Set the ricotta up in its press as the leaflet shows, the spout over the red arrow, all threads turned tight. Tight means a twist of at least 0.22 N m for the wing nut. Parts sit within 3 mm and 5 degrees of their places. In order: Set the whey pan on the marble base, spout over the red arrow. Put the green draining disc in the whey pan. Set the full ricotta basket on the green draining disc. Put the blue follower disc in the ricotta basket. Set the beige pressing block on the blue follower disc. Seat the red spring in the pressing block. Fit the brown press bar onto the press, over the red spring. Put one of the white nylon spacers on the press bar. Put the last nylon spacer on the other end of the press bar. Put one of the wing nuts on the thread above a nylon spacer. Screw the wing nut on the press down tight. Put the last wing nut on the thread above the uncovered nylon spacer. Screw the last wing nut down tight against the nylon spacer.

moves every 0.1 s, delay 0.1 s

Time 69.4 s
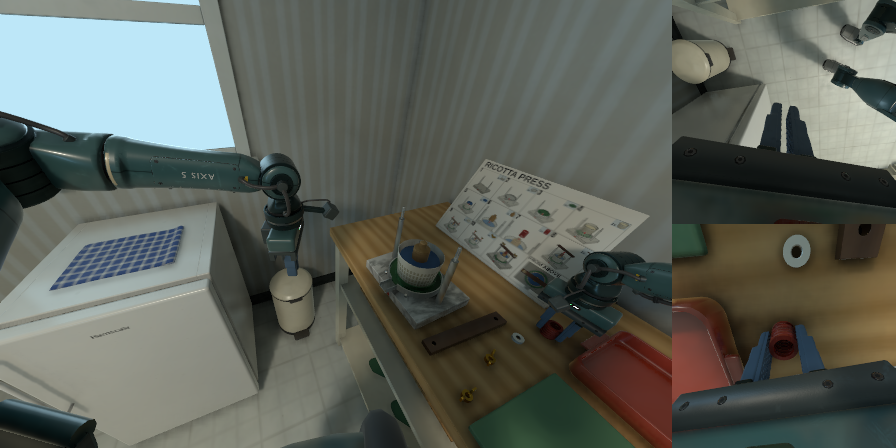C534 R630634324500600500451500587029e626544258 L477593336500600500498500400008e408521309 E510534

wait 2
R500490500
R499479500500499500500
R494467503500497500500
R487461507500495500500
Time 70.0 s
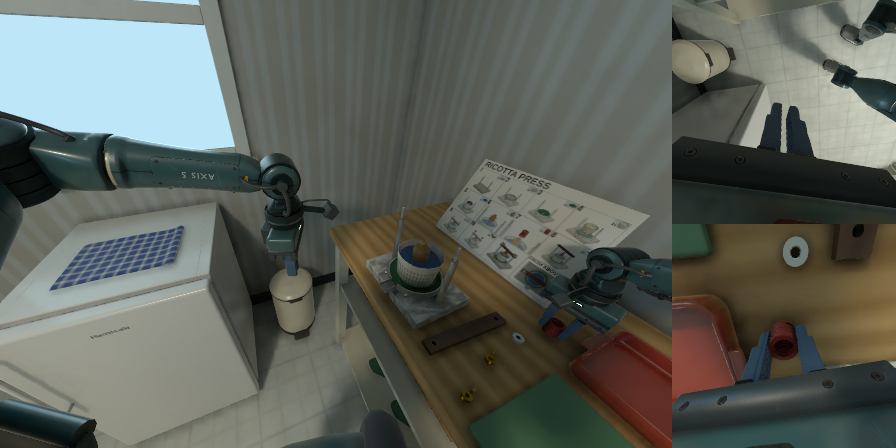C534 R630629324500600500450500586029e627541256 L477593336500600500498500400008e408521309 E510534

R475461513500493500500
R465467518500490500500
R458472522500488499500e487485522
R456476524500488500500e483485527
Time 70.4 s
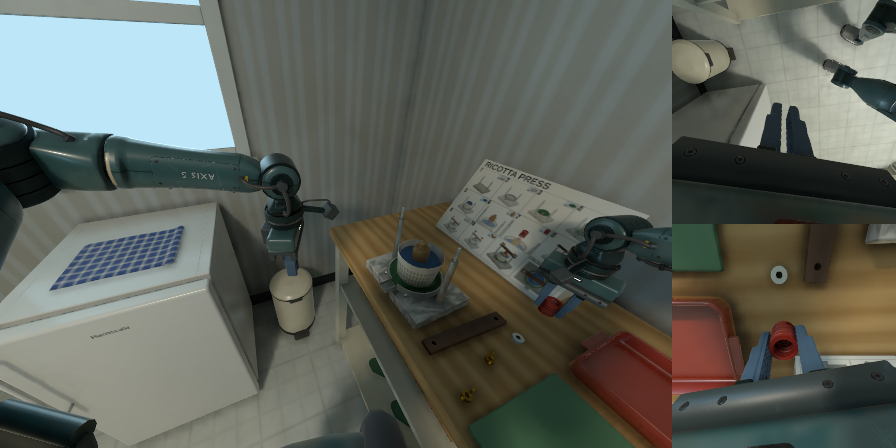C534 R618613330500600500440500580029e624535260 L477593336500600500498500400008e408521309 E510534

R455477524499488500500
R455478524500488500500
R455478524500488500500
R455478523500488500500
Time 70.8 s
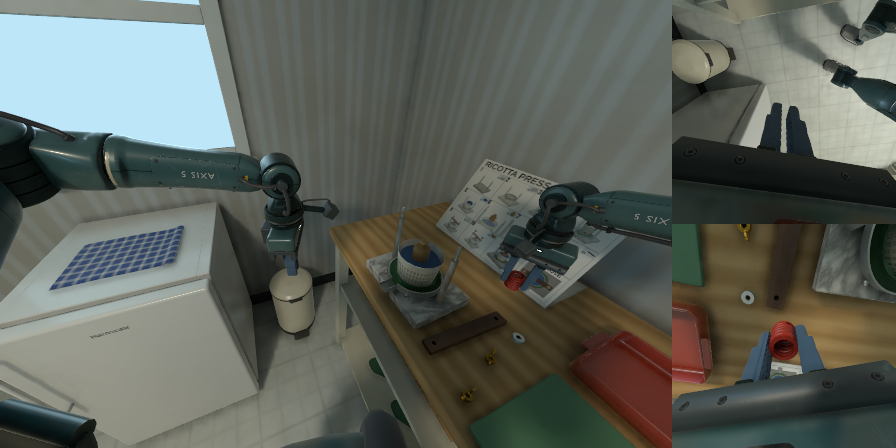C534 R600604341500600500427500568029e615530271 L477593336500600501498500400008e408521309 E510534

R455478523500488500500
R455478524500488500500
R455478524500489500500
R455478524500489500500e464491525
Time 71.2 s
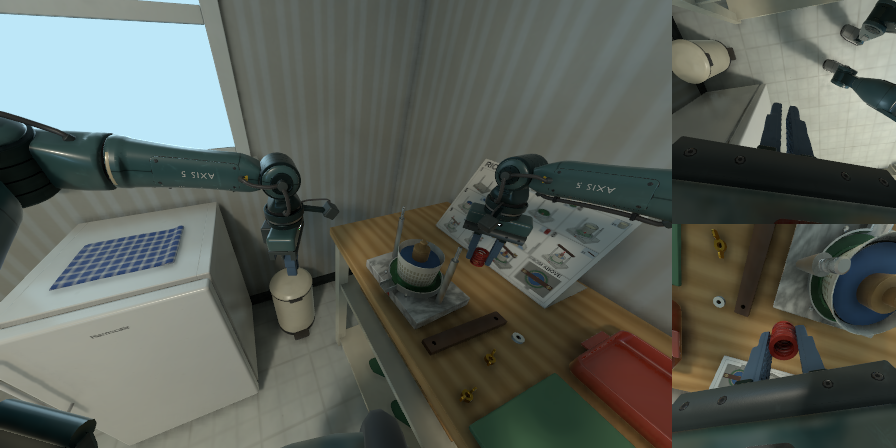C534 R581594351500600500416501554029e603527283 L477593336500600501498501400008e408521309 E510534

R455479524501488500500
R456482523501488500500
R465493519500491500500
R475503513500494501500
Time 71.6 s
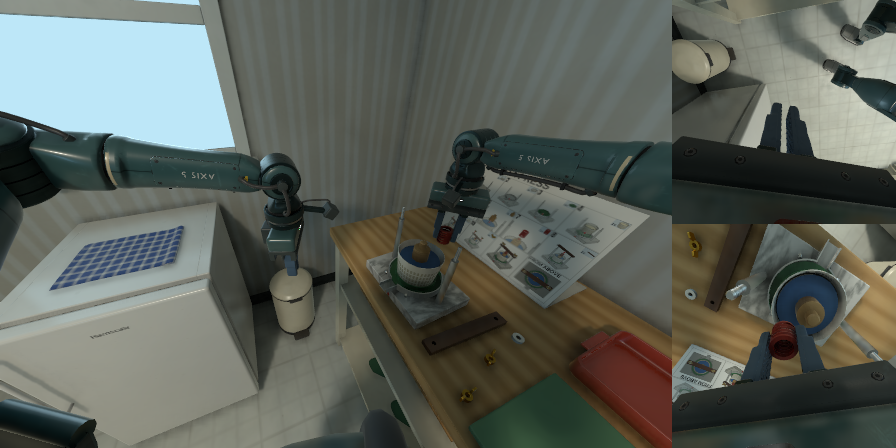C534 R562586361500600500408500540029e588526292 L477593336500600501498501400008e408521309 E510534

R488506507
hold
R500500500
hold
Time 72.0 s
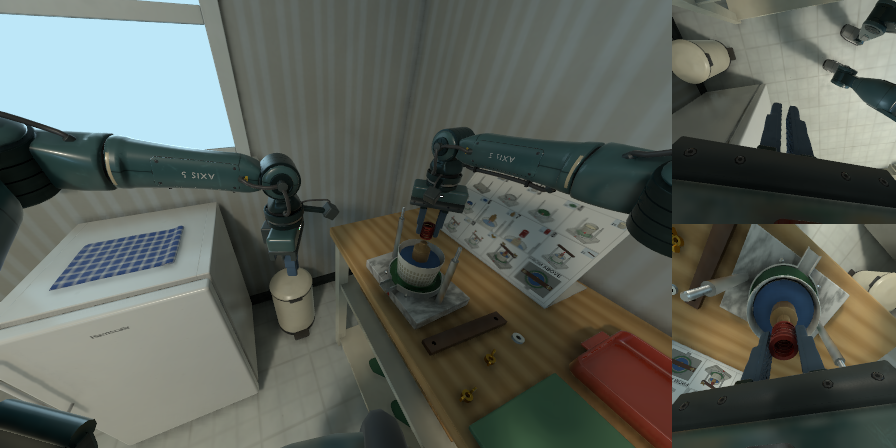C534 R558588364499600500407499537029e585527294 L477593336500600500498500400008e408521309 E510534

hold
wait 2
R501505501499500499500
R501510501
R500511501499500499500
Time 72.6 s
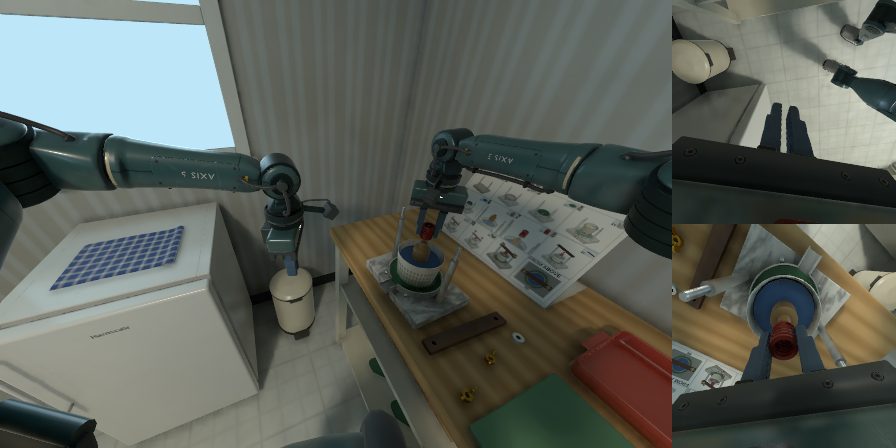C534 R558590364500600499407501537029e584528294 L477593336500600500498500400008e408521309 E510534

R500508500
R500506500
R500505500
R500505500
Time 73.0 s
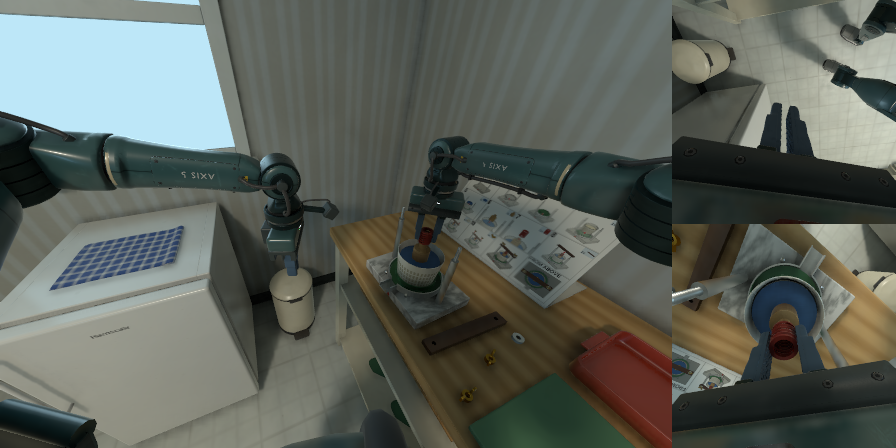C534 R558593364501600499407501537029e584530295 L477593336500600500498500400008e408521309 E510534

R500505500
hold
hold
hold
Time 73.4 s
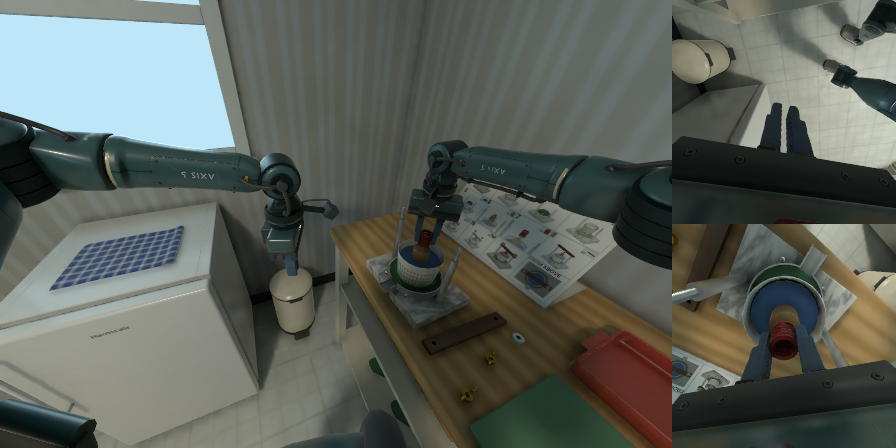C534 R558594364501600499407501537029e584530295 L477593336500600500498500400008e408521309 E510534

R500505500
R500510500
R500511500
R500507500
R500504500
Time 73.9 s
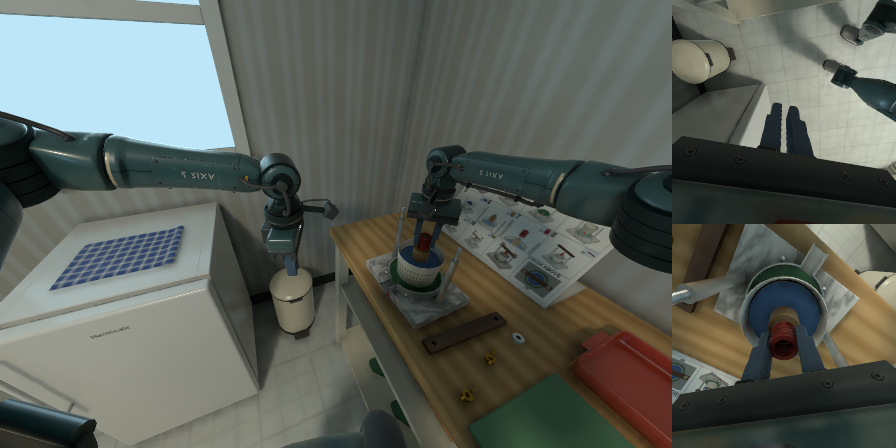C534 R558598364501600499407501537029e584532295 L477593336500600500498500400008e408521308 E510534

hold
hold
R500501500
R500500500500500500513
hold
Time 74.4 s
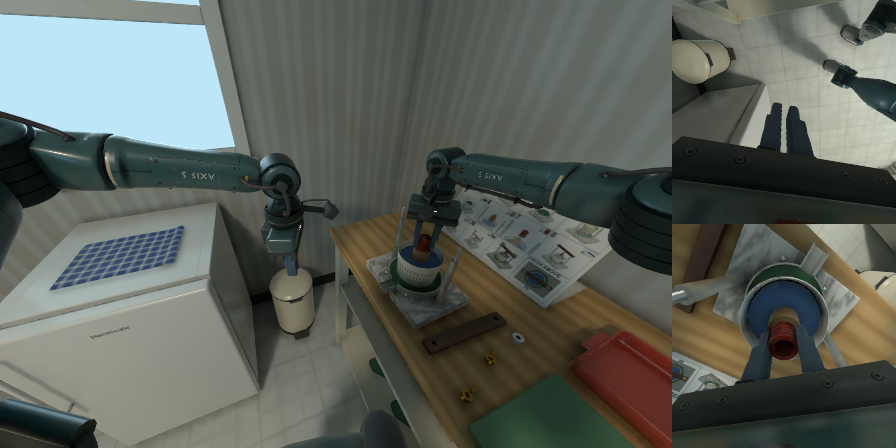C534 R558598364501600499407501537029e584532295 L477593336500600500498500400008e408521309 E510534

hold
hold
hold
hold
R500480500
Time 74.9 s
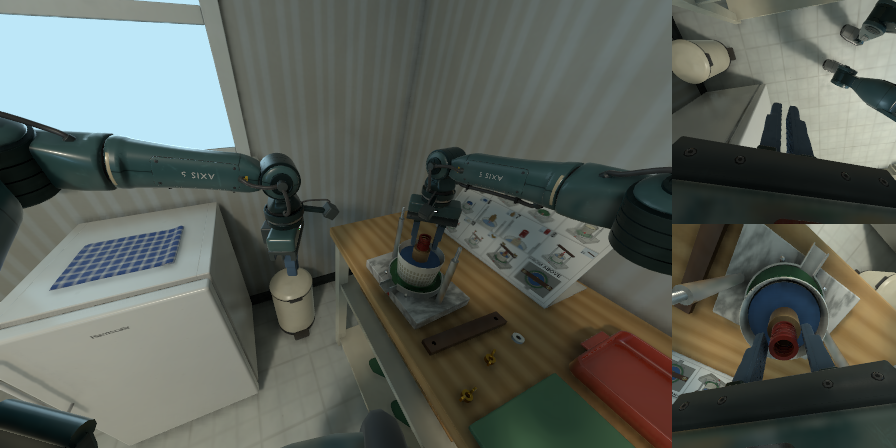C534 R558598364501600499407501537042e584532295 L477593336500600500498500400008e408521309 E510534

R502462499
R509458497500504501500
R518471494499508502510
R530491492498513503500e519492489
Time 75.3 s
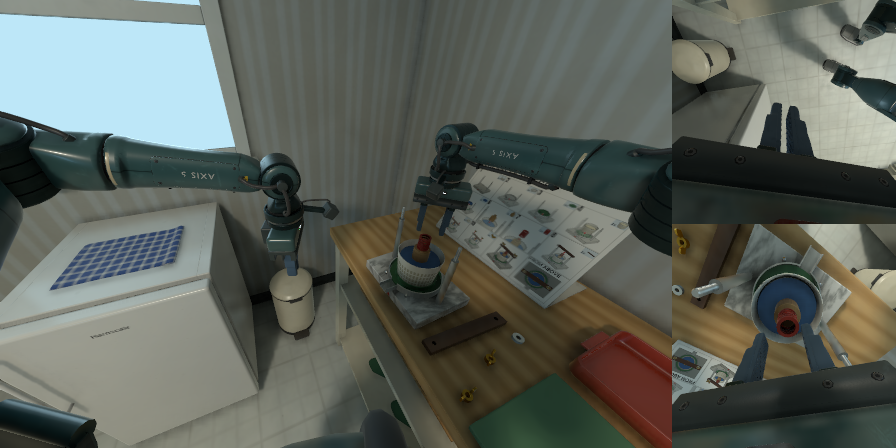C534 R562584363499600499409500542045e587526293 L477593336500600501498501400008e408521309 E510534

R537509489498517504500e527500487
R539521486498520504500
R536526483497520504500
R530528477497519504500
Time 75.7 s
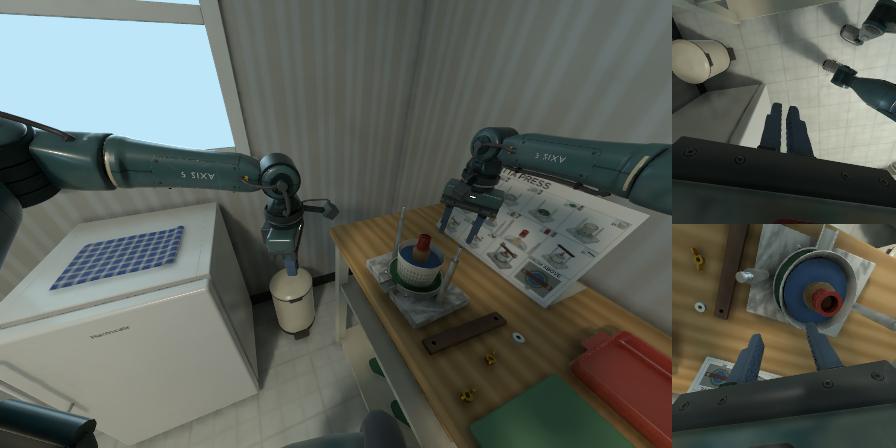C534 R577590357493600497424497564052e599528286 L477593336500600500498500400008e408521309 E510534

R523528471497519504500
R516527465497519504500
R511527462496519504500
R505526460495519503500
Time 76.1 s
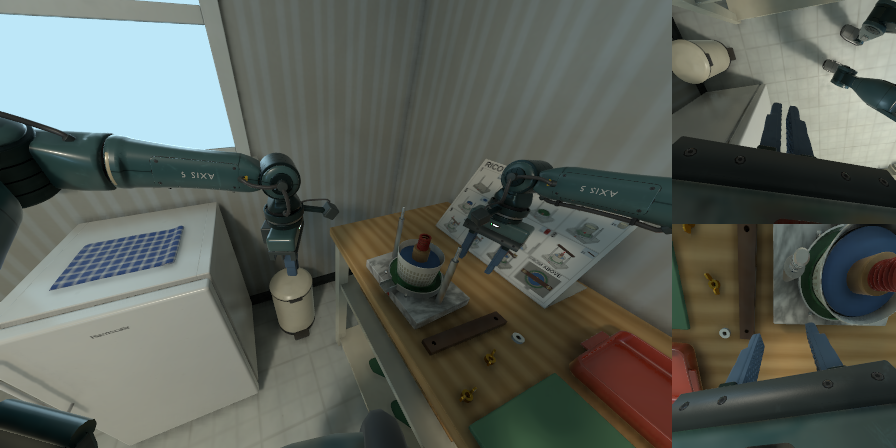C534 R584602343486599495444496583052e613531275 L477593336500600500498500400008e408521309 E510534

R501524460495519503500
R499520465496516503500e518503477
R499515472497513503500
R499508485498507502500
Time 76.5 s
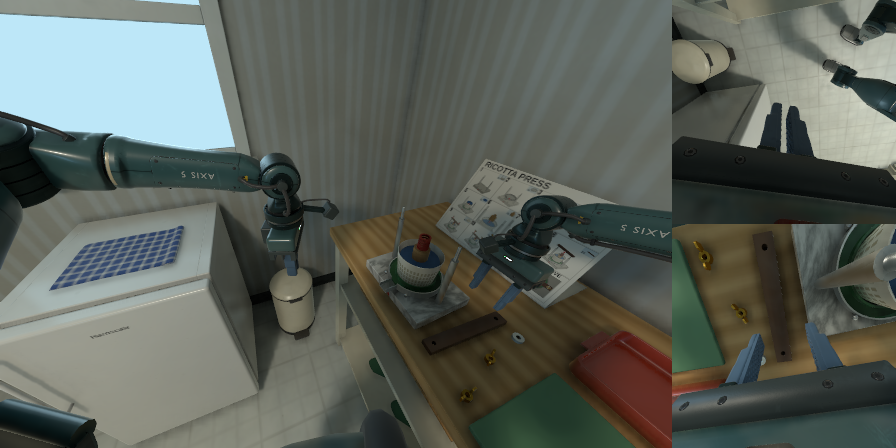C534 R584610328481598494465499594052e621533265 L477593336500600500498500400008e408521309 E510534

R500503495
hold
hold
hold
R498511499
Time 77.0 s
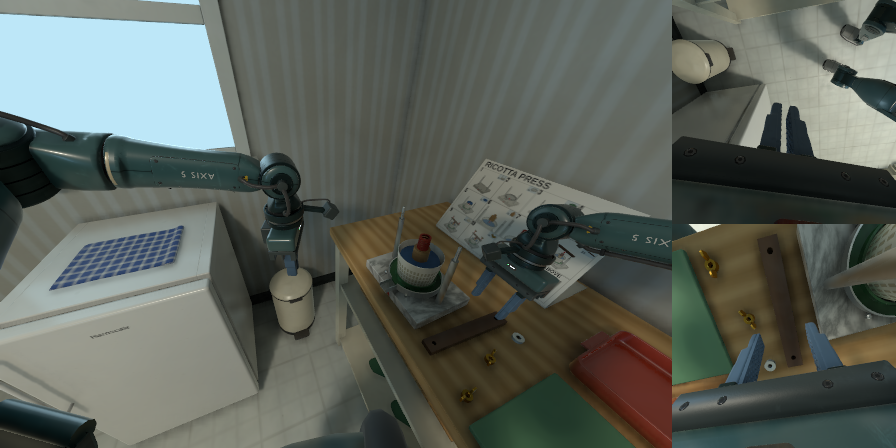C534 R584611327480598493467500595052e621533264 L477593336500600500498500400008e408521309 E510534

R495521498500501500500
R494528497
R493529498
R493530498
